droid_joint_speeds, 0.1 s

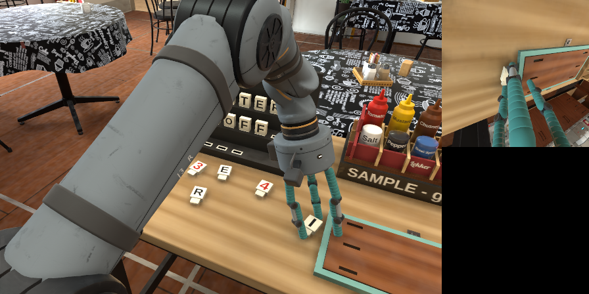R joints 36 -29 56 73 -44 68 -54, 612 -252 25, -11 -36 -93, 70 -69 18, 59. Torso joints 712. Base. Camera 153 -252 511, 74 35 -58, 43 -90 1

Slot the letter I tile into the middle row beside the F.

[0.04, -0.08, -0.20, 0.18, 0.00, 0.00, -0.05, 0.61, 0.000, 0.000, 0.000, 0.00]
